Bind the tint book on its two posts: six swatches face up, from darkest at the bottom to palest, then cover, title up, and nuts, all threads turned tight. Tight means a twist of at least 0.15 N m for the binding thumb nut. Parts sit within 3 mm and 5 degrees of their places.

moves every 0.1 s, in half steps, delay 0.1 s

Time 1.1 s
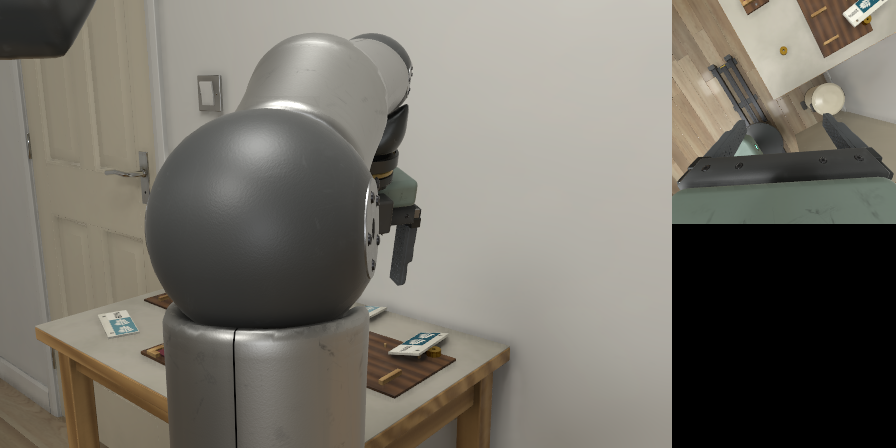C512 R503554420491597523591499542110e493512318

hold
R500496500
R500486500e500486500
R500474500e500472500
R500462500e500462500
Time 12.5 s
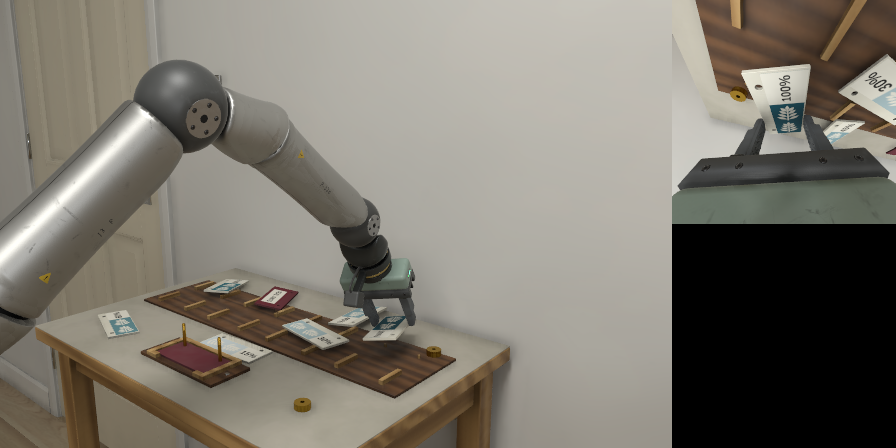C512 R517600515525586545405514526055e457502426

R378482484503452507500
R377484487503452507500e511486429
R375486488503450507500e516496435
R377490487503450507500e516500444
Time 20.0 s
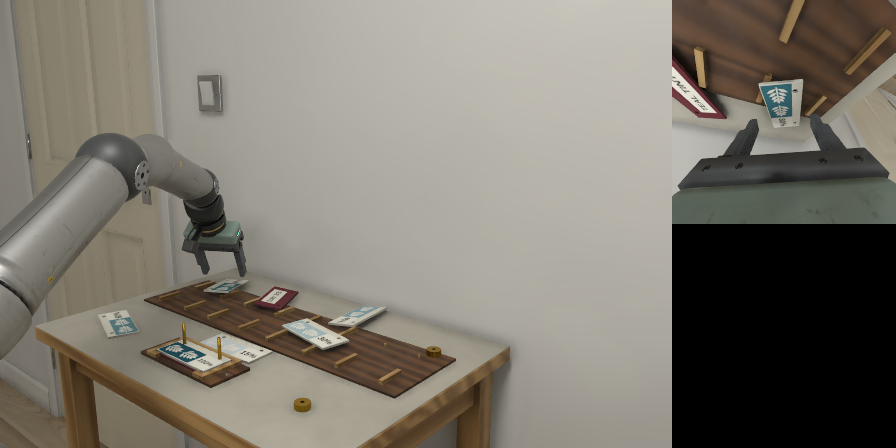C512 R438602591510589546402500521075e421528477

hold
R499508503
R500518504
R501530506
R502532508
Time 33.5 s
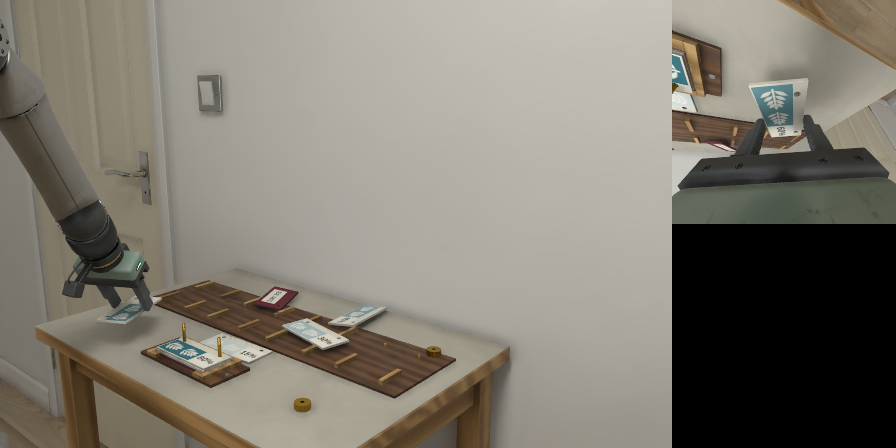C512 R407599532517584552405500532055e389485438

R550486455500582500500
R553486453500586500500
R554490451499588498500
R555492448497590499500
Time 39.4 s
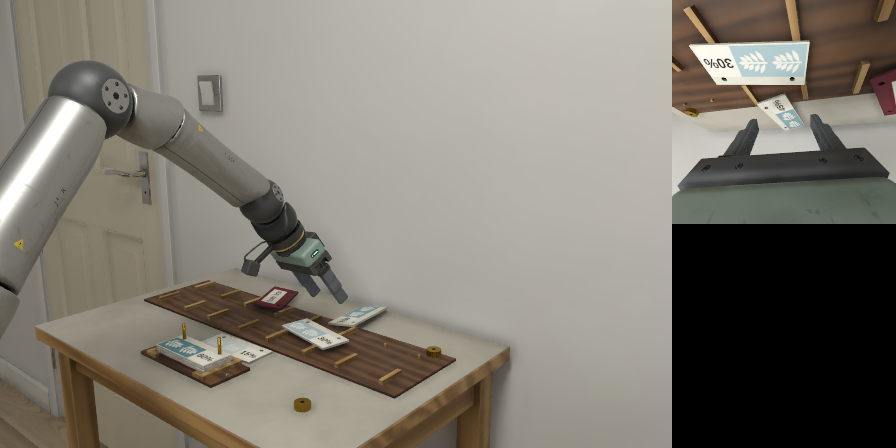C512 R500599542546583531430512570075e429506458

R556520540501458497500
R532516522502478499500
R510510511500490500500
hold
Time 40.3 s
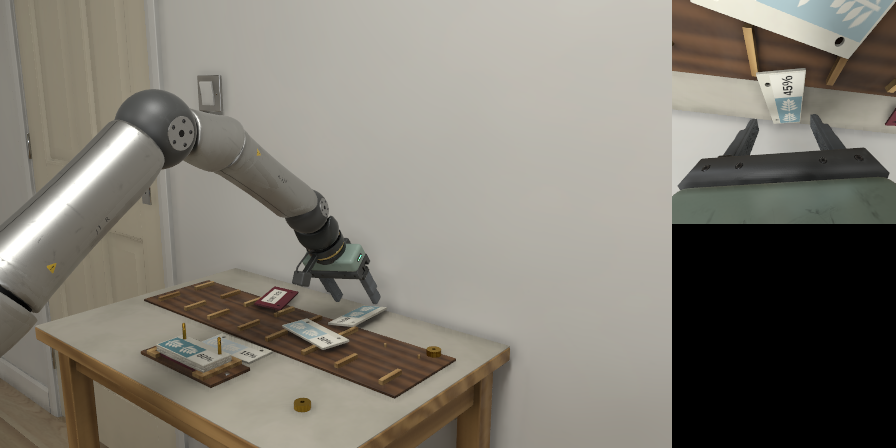C512 R509603548539583540417513553075e443513456

R505526506
R505530506503498501500
R504528505
R504518503500500500500
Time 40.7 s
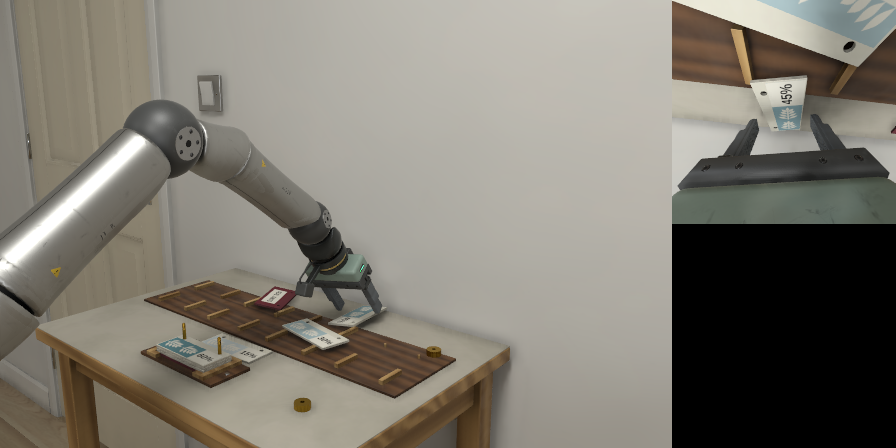C512 R510609549538583541416512553075e445517458

R501508502
hold
hold
R500500500500500500460
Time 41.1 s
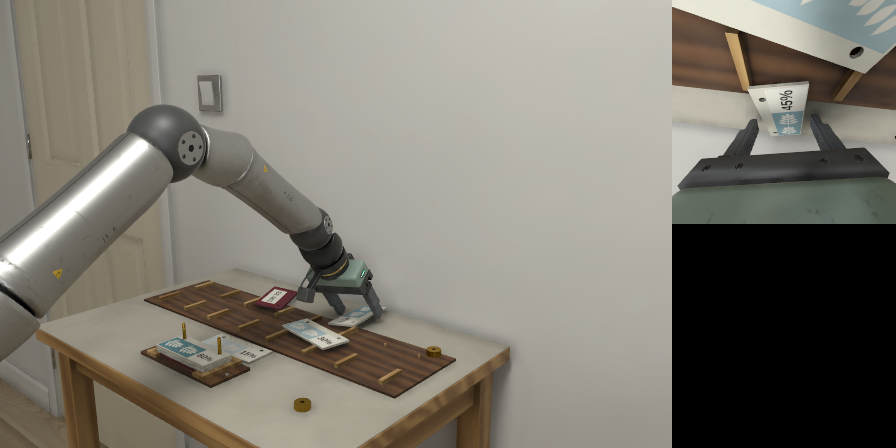C512 R510610549538583541416512553074e445518459

R500500500500500500460
R500500500500500500460
R500500500500500500490
R500500500500500500490
R500500500500500500490
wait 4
R497488499
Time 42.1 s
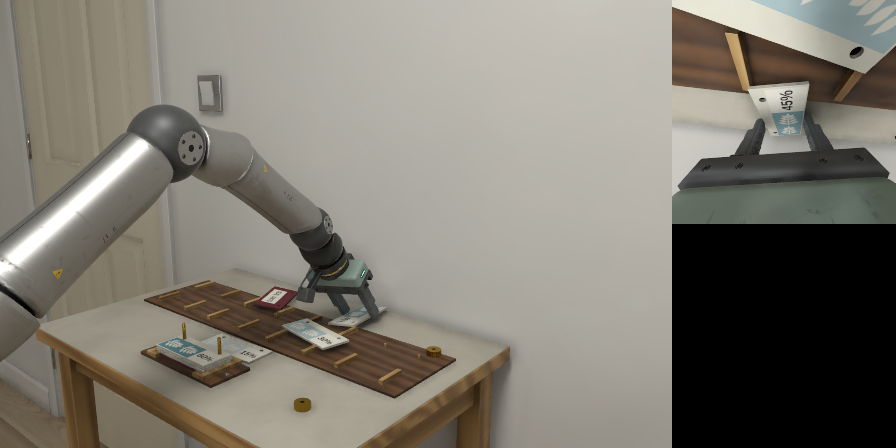C512 R510610549538583541416512553055e445518459

R495476498500498500500
R481464487501488502500
R463460473501478502500
R440462457504466503500
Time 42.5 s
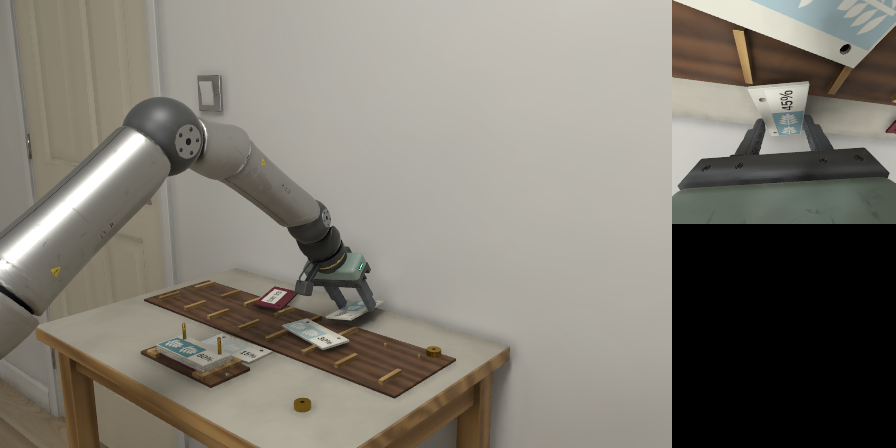C512 R507605547535583544413512548055e445511452

R418472448502454504500
R410476440503448505500
R406478440503448505500
R408482439503446505500
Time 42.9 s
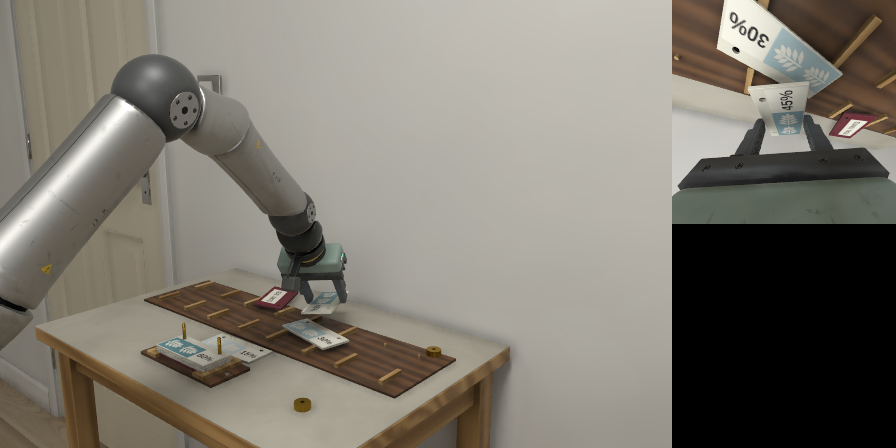C512 R489598536517582554402509516055e452500431

R406486440501446506500
R408488439501446506500
R406490440501446506500e553522416
R408492439501446506500e552530423
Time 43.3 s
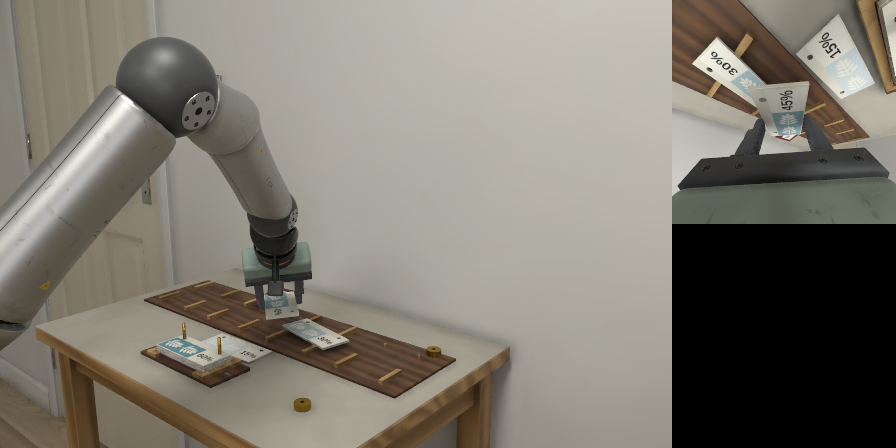C512 R468595523491582556403506476055e461501411

R408494439501446506500e545532435
R406498440499446507500e539532451
R411502442499448507500
R426510450498458505500
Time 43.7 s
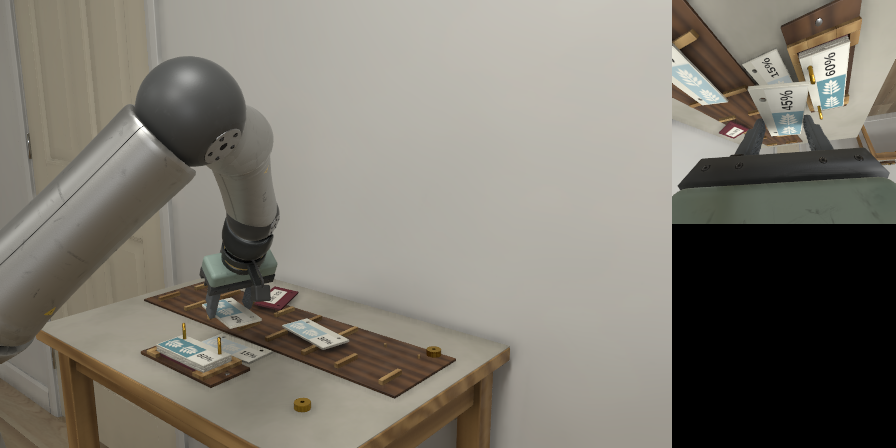C512 R448594510467581548420503440055e469507399

R446516464498468505500
R469516481499482503500
R489514492
R496508497500498500500
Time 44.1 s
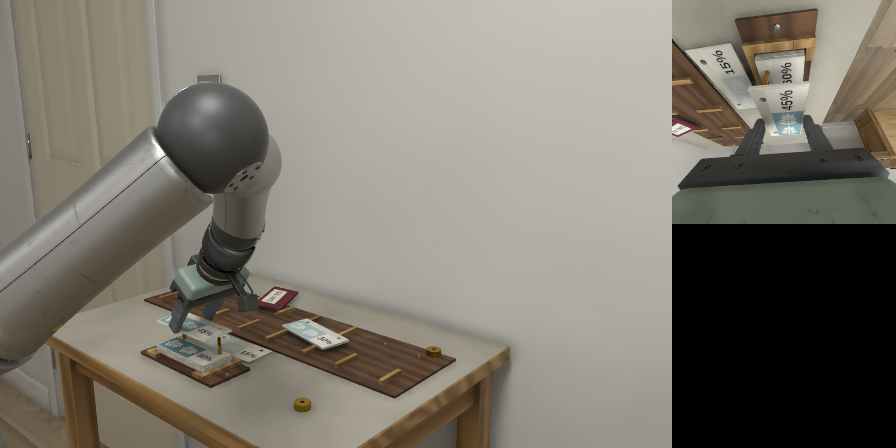C512 R438597503456581540434501425055e472511398

hold
hold
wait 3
R501502502
R501506502
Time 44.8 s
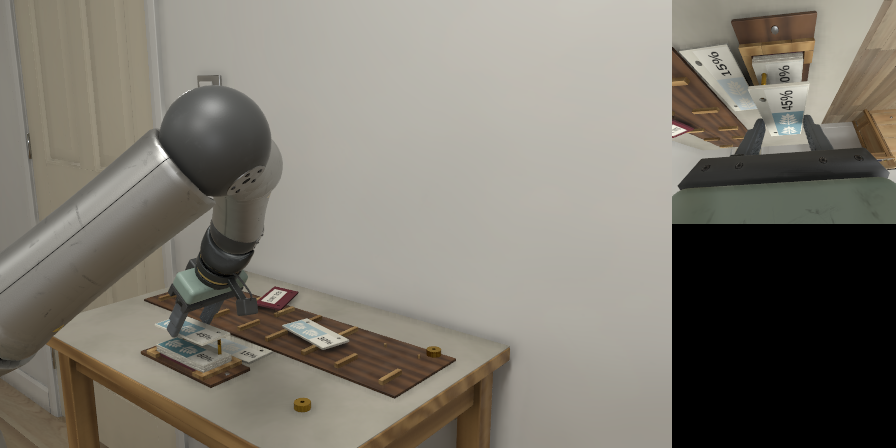C512 R438598503456581539434501425055e473511399

R500508500
R499510498
R500510500
R500510500
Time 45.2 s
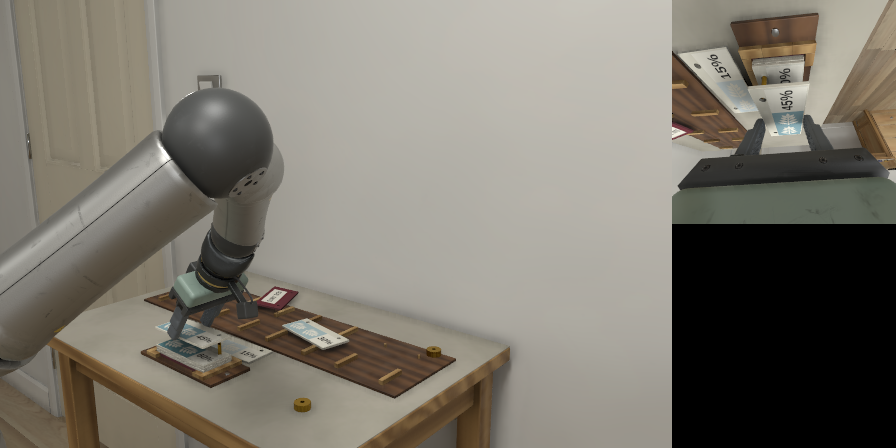C512 R438600503456581539434501425055e473512399

R502512499
R502512499
R498508501
R496504502
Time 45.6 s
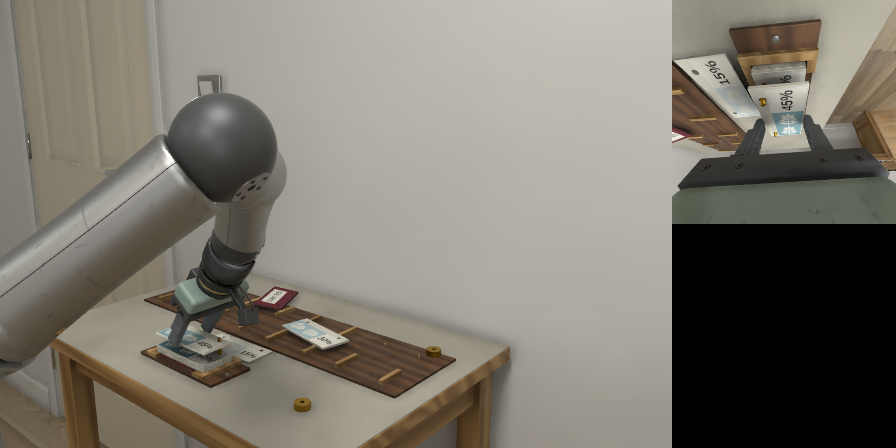C512 R438602503456581540434501425055e474513400

R496506502
R500506500
R502508499
R502508499
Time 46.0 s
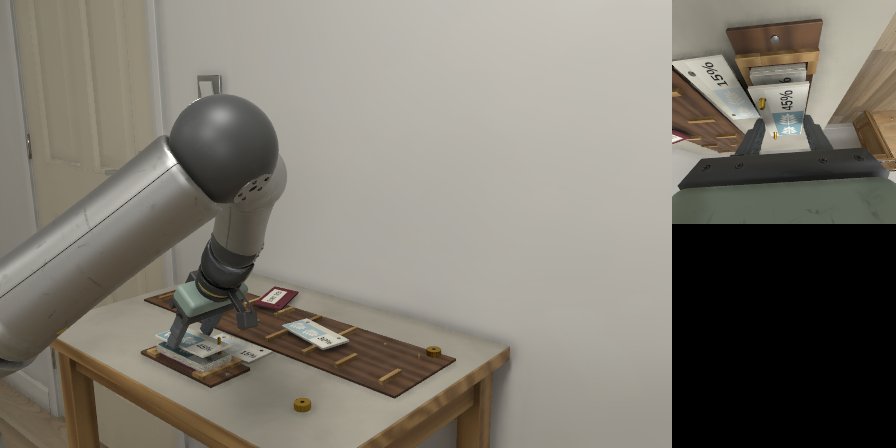C512 R438603503456581539434501425055e474513401

R500510500
R500510500
R500508500
hold
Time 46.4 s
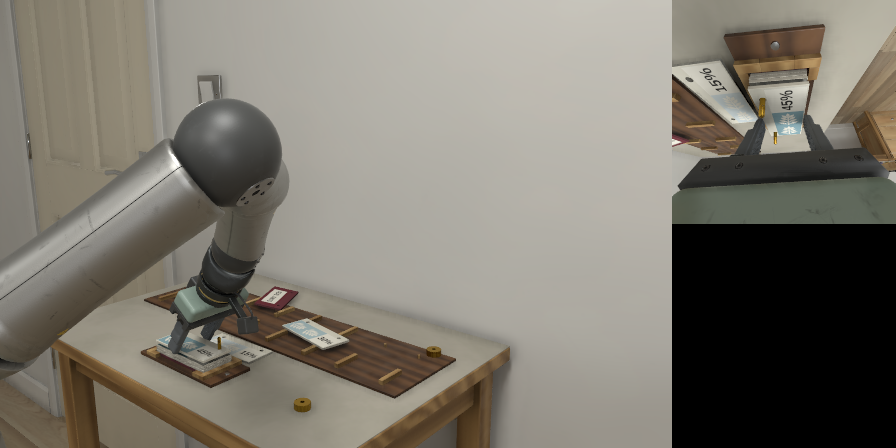C512 R438605503456581539434501425055e475514401

hold
R500500500500500500512
hold
hold
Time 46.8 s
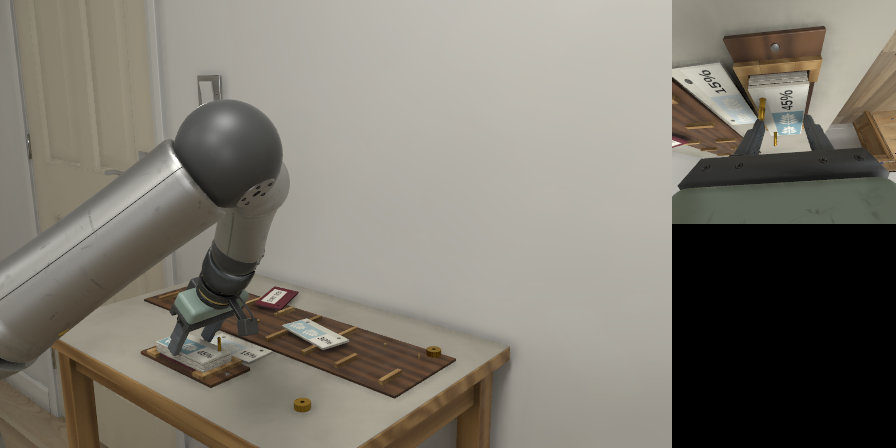C512 R438606503456581540434501425067e475514401

R503492501
R505480502
R524472509498504501500
R546466518498506501508
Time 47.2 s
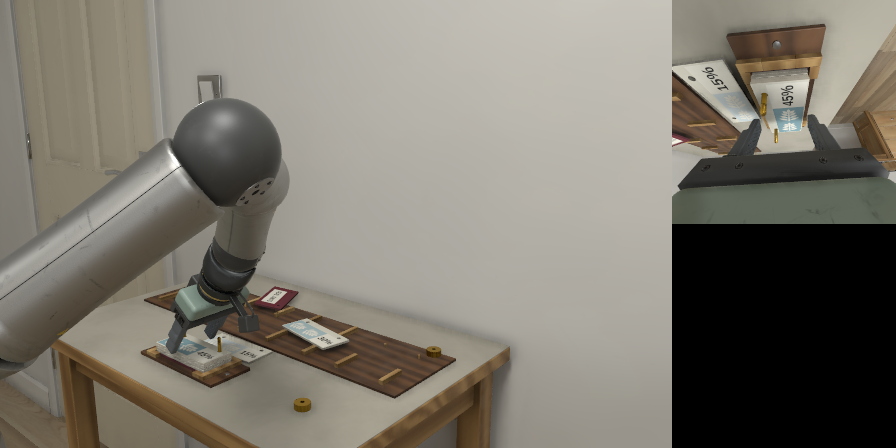C512 R439603503456581539434501425067e474513400

R571470529500508500500
R591480535499510498500
R600490540497512499500
R603494540497512499500
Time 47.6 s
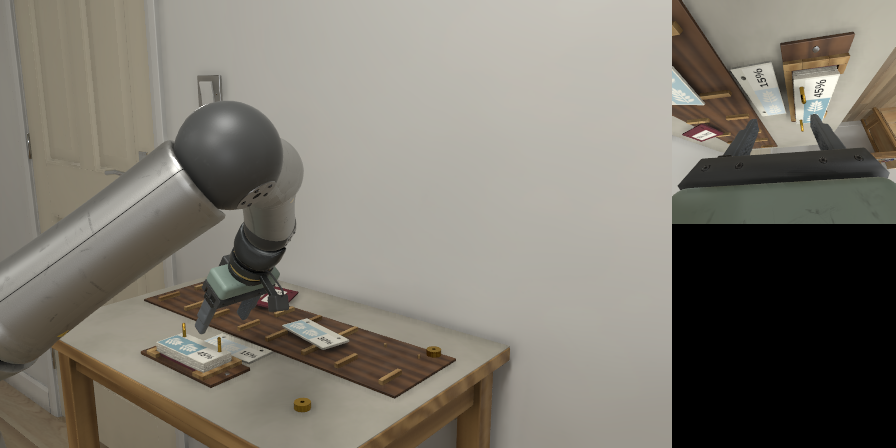C512 R456597510459581541429500430075e476516402

R603500540499512498500
R602504539498512496500
R592510537498510496500
R579518532499510498500
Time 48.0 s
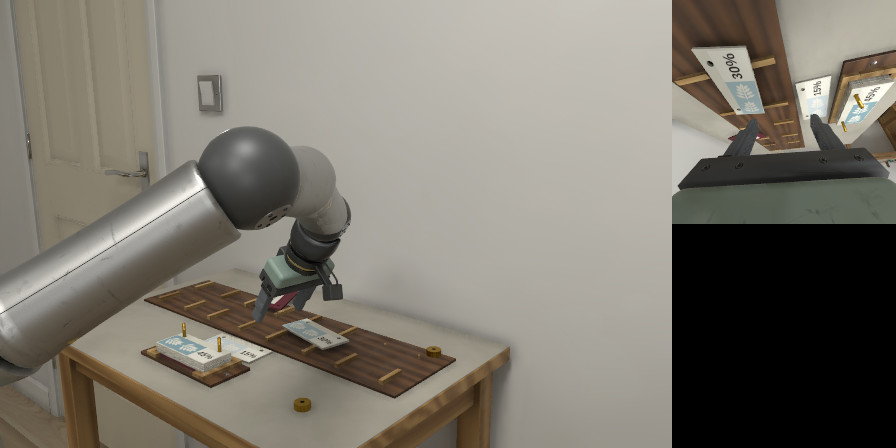C512 R479597518464582543423500436075e480524410

R554520521499508498500
R529516511
R511508506
hold
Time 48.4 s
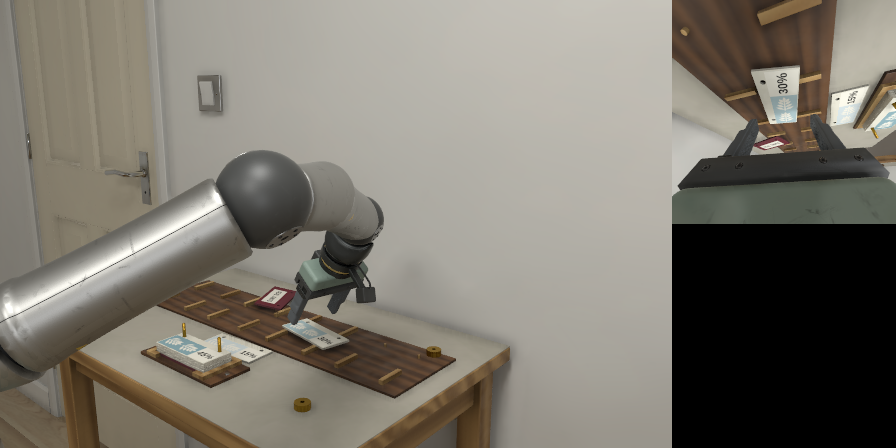C512 R489601522466583544420500439075e481528413

hold
hold
hold
R499508503
R495518504
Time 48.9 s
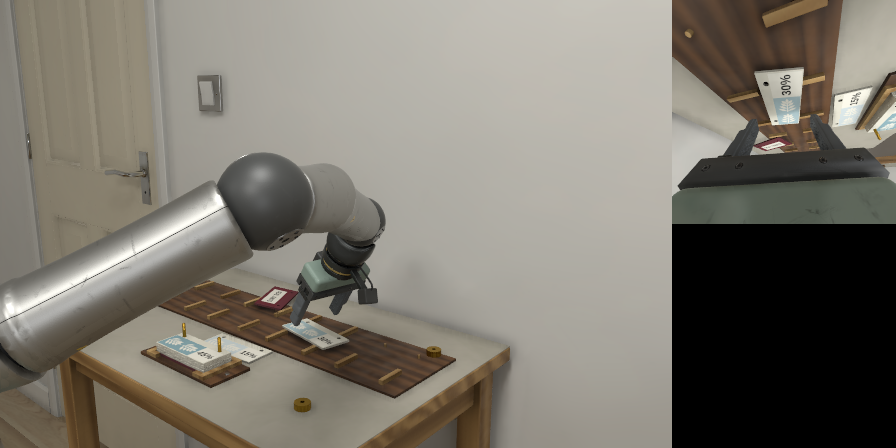C512 R489602522466583544420500440075e481528414

R494528507
R494532507
R496528506
R496516502
